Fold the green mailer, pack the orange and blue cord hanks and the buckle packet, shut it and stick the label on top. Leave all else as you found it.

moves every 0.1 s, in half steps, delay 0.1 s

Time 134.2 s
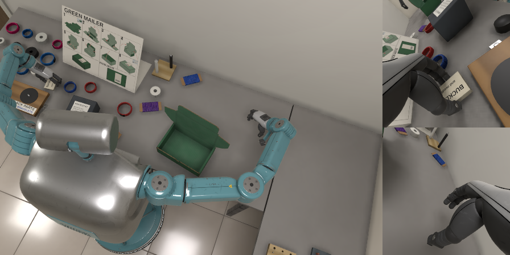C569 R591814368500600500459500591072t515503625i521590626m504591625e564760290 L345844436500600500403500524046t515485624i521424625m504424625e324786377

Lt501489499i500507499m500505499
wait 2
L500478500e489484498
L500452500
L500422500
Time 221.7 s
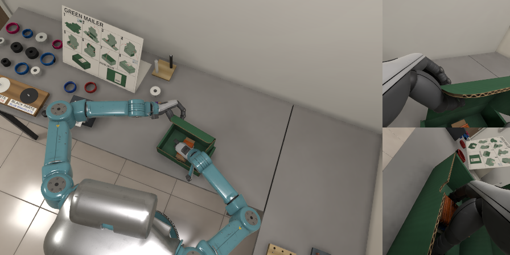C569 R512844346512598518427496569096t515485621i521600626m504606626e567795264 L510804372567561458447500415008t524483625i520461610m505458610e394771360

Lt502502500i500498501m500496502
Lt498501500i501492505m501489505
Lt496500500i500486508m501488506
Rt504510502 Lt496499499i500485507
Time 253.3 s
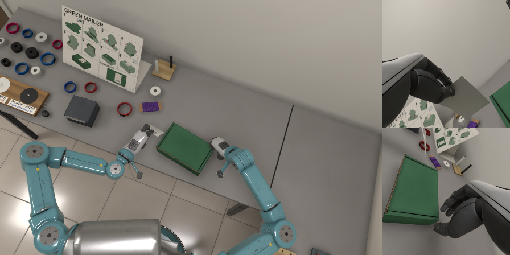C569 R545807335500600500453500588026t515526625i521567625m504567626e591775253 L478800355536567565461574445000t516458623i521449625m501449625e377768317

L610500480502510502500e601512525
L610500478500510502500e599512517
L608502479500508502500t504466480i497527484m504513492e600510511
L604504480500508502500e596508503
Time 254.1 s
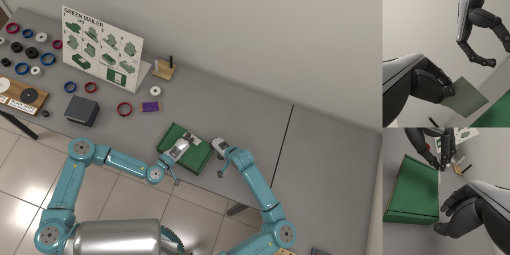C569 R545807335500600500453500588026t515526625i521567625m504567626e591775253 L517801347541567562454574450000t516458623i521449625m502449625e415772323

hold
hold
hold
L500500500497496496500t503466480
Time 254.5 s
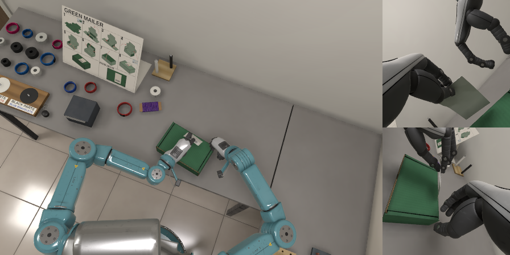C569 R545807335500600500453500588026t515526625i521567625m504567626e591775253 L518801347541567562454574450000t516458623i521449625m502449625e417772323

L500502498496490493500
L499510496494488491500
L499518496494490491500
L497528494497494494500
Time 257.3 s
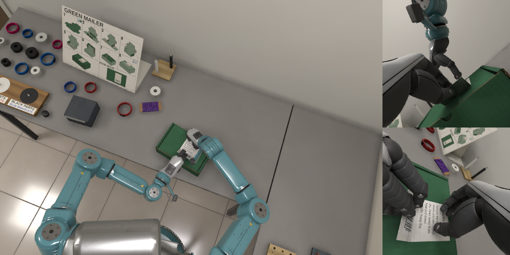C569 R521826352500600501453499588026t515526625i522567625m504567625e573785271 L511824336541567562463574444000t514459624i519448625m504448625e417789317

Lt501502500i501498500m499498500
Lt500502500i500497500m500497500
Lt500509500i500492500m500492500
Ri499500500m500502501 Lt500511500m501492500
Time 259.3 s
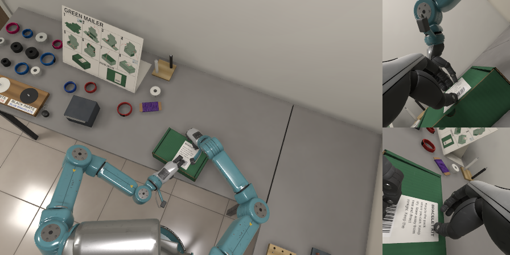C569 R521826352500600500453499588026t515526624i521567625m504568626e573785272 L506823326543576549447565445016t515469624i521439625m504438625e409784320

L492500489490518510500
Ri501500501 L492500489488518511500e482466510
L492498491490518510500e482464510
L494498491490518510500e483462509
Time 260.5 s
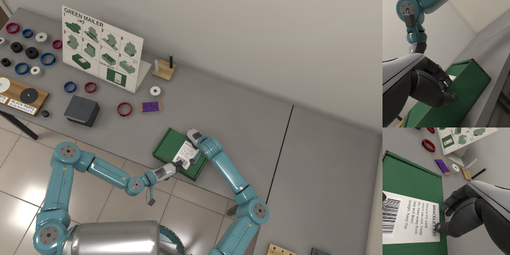C569 R521826352500600501453500588025t513527625i521568626m504568626e573785271 L504830322545584530429554455018t515469625i521435626m504436623e400778321

Li500503499m500500503
R502504498t501500500 Lm500497503
Rt501500500
Lm500496503
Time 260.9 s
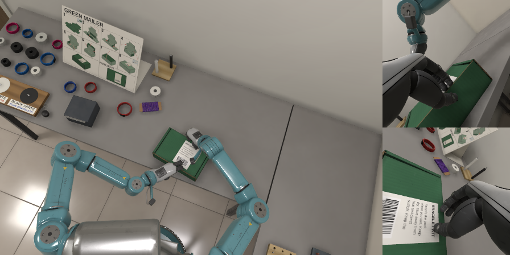C569 R521826352500600500453500588027t515525625i521567626m504568626e573785272 L504829322545584530429554455016t515469625i521437625m504439625e400778322

L500506502
L500504500m500495503
Ri499501500 Lm500495502
Rt501501500 L500502500m499494502
L500500500
R502500500 L500496498
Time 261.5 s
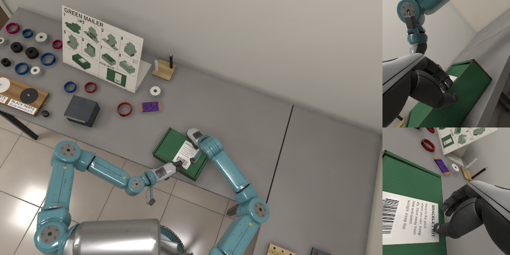C569 R521826352500600500453500588027t515525625i521567626m504568626e573785272 L504829322544584530429554455017t515469625i521437625m504438626e400778322

R504492499t501501499i500500499 L495486495e498484502
R510488498 L489482486498500500500m500500499
R518490497500498500500i501500500 L480488473496498503500m501503498
R518496497500496500500t499500501 L478506472495496505500
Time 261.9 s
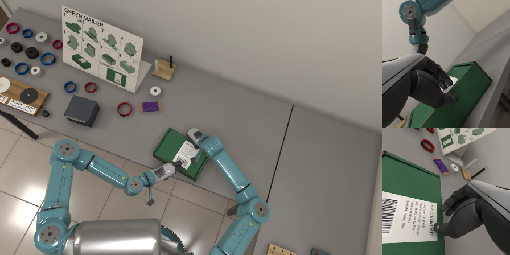C569 R522825352500600500453500588026t516527624i521567625m504568626e573784271 L502827320544585529429553454019t515469625i521437625m504433627e399775322

R510498500 L484528481
L491542494498498502500
L494548503m500501500e501524494
L500540510
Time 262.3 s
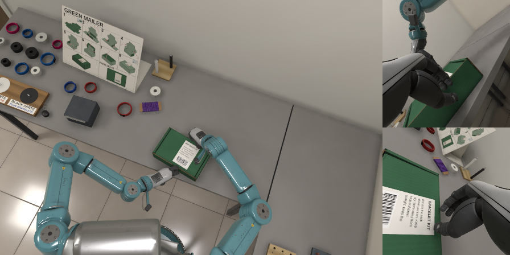C569 R524824352500600500452500587026t515526625i521568625m504568626e575784270 L499831316542586528428550452018t515469624i521437625m504436625e398779321

L507528515
L509514517
L509506517
L511502516
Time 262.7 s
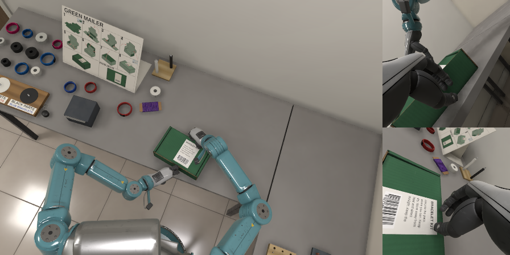C569 R524824352500600500452500587026t515527625i521568625m504568626e575784271 L500838319541587528428550452017t515469625i521437625m504437625e399782320

L511500516m499499500
L508500511
hold
L500500502
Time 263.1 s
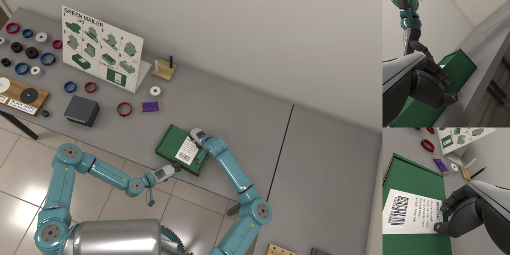C569 R524824352500600500452500588026t515527625i521568625m504568626e575784271 L502838322541587528428550451017t515469625i521437625m504437625e400781320

hold
hold
R502508508500496500500
R500514512500494500500
R494516501 Lm501499500
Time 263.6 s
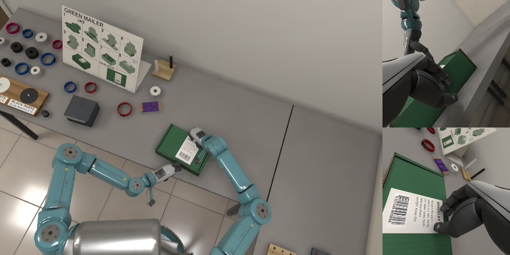C569 R524825353500600500450500587026t515527625i521568625m504568626e574784271 L502838322541587528428550452017t515469625i521437625m504437625e400781320

R486512480500498500500
R478510460
R469512445t501499499
R463514436m501495499
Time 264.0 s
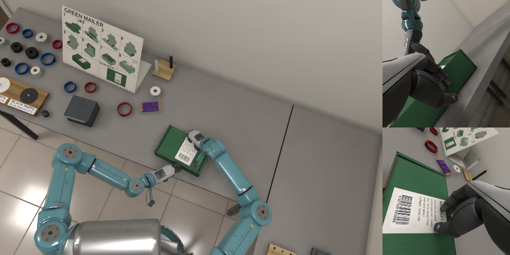C569 R522826349500600502450499586029t515527625i521568625m502574627e575785270 L502837321542586528428550452015t515469625i521437625m505441623e400781320

R458516431m503488497 L500504512m499492503
R456518429m506479495 Lm499488504
R454516432m510471494 Lm499485505
R462502452t500500501m514463494 Lm499481506
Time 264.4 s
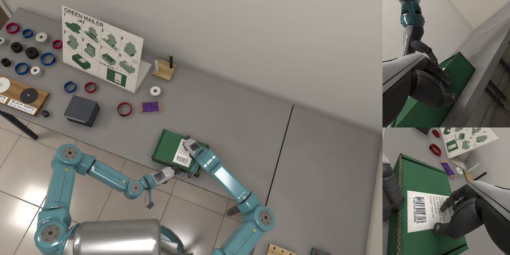C569 R517826340501600504452497588042t515526624i521568625m490599628e578788265 L502837319543586529428552453011t515469625i521437625m505449621e400782320

R473488479m516454492 Lm499477507
R488488513m517446489 Lm497474508
R502500540m516442486 Lm496472508
R512508561m511442483 Lm495472507
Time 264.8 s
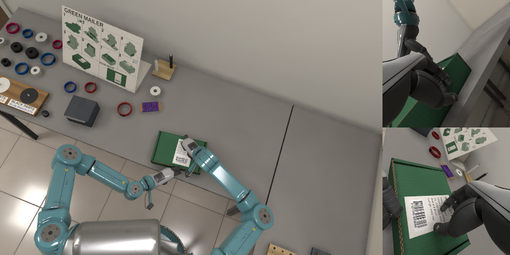C569 R516823342501600503452498588041t515526625i521568625m496596628e577787266 L502837318543585529428552454013t515469625i521437625m506445623e400783320

R515510568m505449481e471482538 Lm496474505
R521504567m499495499 Lm497490501
R512510542m500514509 Lm499501499
R499514506i499500500m500519511 Lm500507499
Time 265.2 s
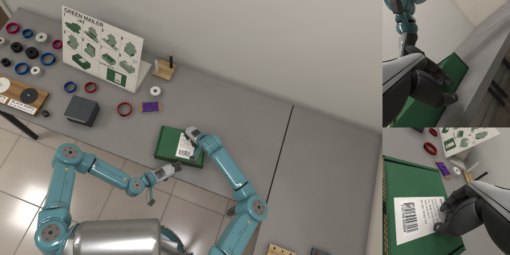C569 R519825355500600500449500586016t515526625i522567625m506547616e571784274 L502838322542586529428551452026t515470625i521437625m501419629e400782320

R488512478m499514506 Lm502511498
R477510456m498510503 Lm503513498
R471510445m498506502 Lm503511498
R468510439m499503501
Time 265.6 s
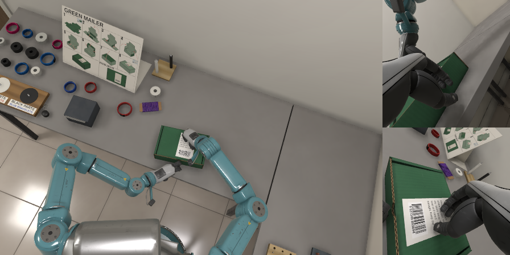C569 R516826350500600501449499586025t515527625i521567625m505566624e572786272 L502838322541587528428550452020t515470625i521437625m503432627e400781320

R468510439 L498500498
R470510443 L492494491498502502500
R476504452t500499499 L484486489
R490486467 L471470506494504509500e478450512
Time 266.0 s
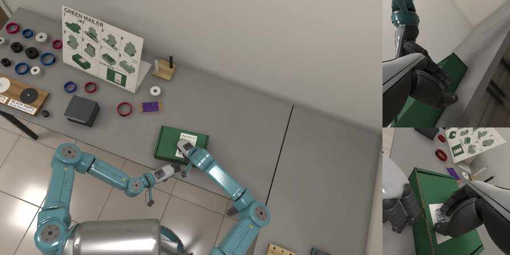C569 R510827339500600501449499586026t515527625i521567625m504567625e574788268 L501837321541587527428549452018t515470625i521437625m504436626e400781320

R509464484498502498500t500499500 L460456524489506516500e469414518
R537452489500508500500 L450444538486508523500e462384516
R560454482500512500500 L443440544485510525500e462370505
R580456474500518500500 L443438552486510523500e466366494
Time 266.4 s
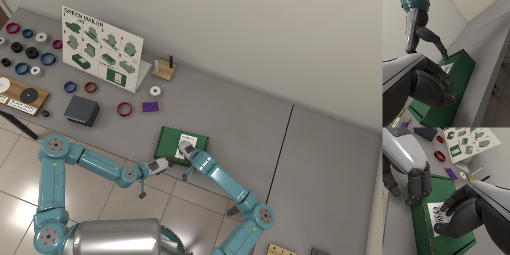C569 R514820335500600500452500588027t515526624i521567625m504567625e577786266 L491828326531593519420536452018t515470625i521437625m504436626e393766323

R592456472500520500500t500501500 L446442559488508521500
R596458471498522500500 L448448569489506518500
R590460472498520500500e546460442 L455454570491504516500
R562472482500514500500 L468466553494502511500
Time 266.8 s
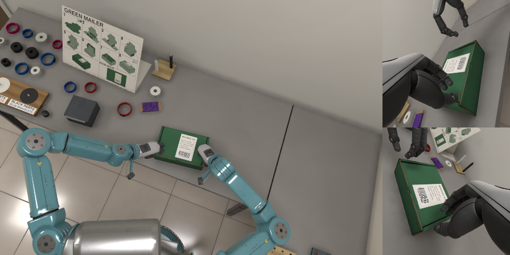C569 R533811329500600500465500594026t515526624i521567625m504567625e588780255 L479816339518598510413520455018t515470625i521437625m504436626e388739321

R531486492500508500500 L480478532495502507500
R514496497 L486490521497502505500
R512496498500502498500 L488490521499502504500
R513494495500502498500 L489490518499500504500
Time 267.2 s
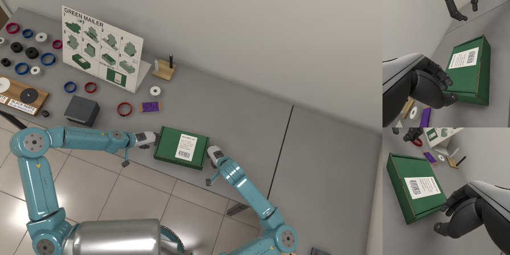C569 R540808327500600500470500595026t515527624i521567625m504567625e592776249 L475812346513599507412515456018t515470625i521437625m504436626e391725317

R513494495500504500500 L489488518499500504500
R511494496 L487490519497500505500e511480492
R509496496 L488490521499500504500e497494496
L488488521499502504500e487502498
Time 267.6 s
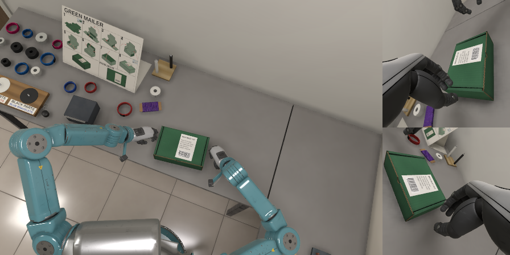C569 R542806326500600500472500596026t515527624i521567625m504567625e593775247 L472810350510599505411512456018t515470625i521437625m504436626e395720315

L489488518e478514502
L489490516496502503500e462530505
L490492512
hold
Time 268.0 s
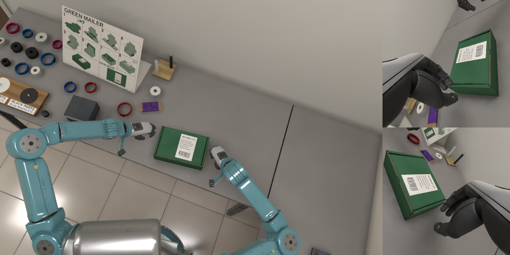C569 R543806326500600500472500596026t515527624i521567625m504567625e594775247 L470808353508600504411509456018t515470625i521437625m504436626e390723315

hold
hold
hold
R509488486t500495500i500505500m500505500 L491494494t500504500i500495500m500496499e485504497
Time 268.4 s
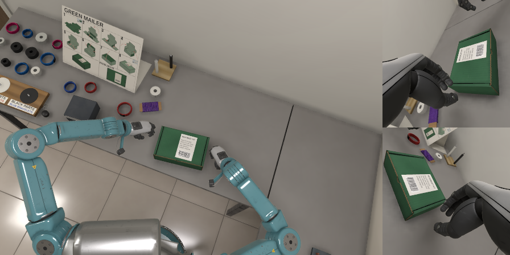C569 R543806326500600500472500596026t515527624i521567625m504567625e594775247 L470807354508600504410509456018t515470625i521437625m504436626e388724316

R519476472t500490500i500510500m500510500 L482486483t500510500i500490500m500490499e467502490
R521470463t500485500i500515500m500515500 L473478477t500515500i500485500m500485500e454504485
R520472466t500482500i500517500m500517500 L470478473t500518500i500483500m500483500e449506481
R512482479t500481500i500518500m500518500 L471480475t500519500i500482500m500482500e449510481
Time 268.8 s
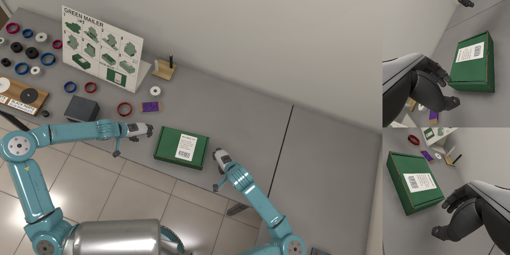C569 R546801320500600501472499596049t515515625i521579625m504579625e596772242 L465804350508600504410509456040t515481625i521425625m504425625e383724314

Rt500481500i500517500m500518500 L478482480t500519500i500482500m500482500e457518486
Rt500482499i500517499m500518500 L487488488t500518499i500482500m500482500
Rt500488498i500512499m500513500 Lt500517498i500486500m500483500
L500500500
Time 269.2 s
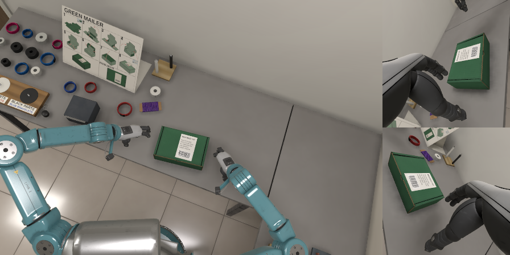C569 R547800318500600500472500596096t515492624i521602625m504602625e597770239 L461801347508600504410509456086t515503624i521402626m504402626e374727311

Li500495499
Li500497499
R500500500
hold
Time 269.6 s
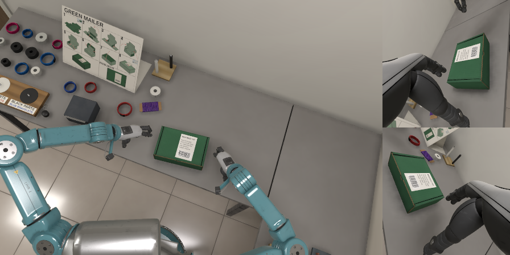C569 R547800318500600500472500596096t515489623i521604625m504606625e597770239 L461801347508600504410509456096t515512623i521395624m504394625e374727311

hold
hold
hold
hold
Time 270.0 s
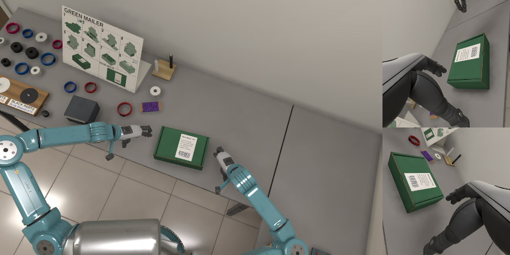C569 R547800318500600500472500596096t515488623i521604625m504606625e597770239 L461801347508600504410509456096t515512623i521396625m504394625e374727311

hold
hold
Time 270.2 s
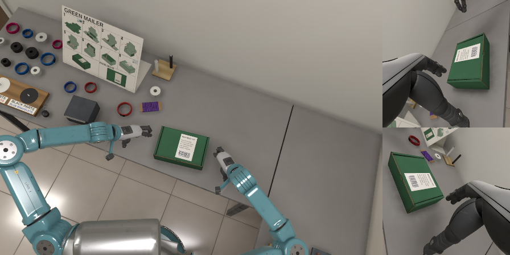C569 R547800318500600500472500596096t515488623i521604625m504606625e597770239 L462801347508600504410509456096t515512623i521396625m504394625e374727311

hold
hold
hold
hold
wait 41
done
